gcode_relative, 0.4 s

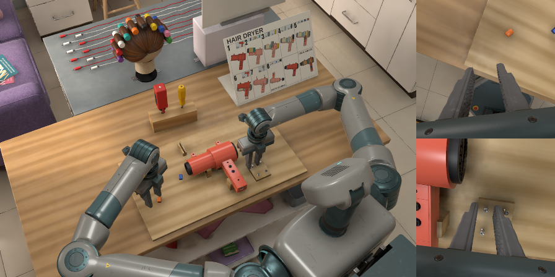R 505 -169 49, -1 0 -100, -19 -98 0, 26. L 539 247 180, 0 0 -100, 35 -94 0, 38. Base. Camera -149 546 1502, 47 -36 -80, -61 -80 0

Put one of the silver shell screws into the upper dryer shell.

T1 G91 G1 X-0.1 Y-0.2 Z-0.7
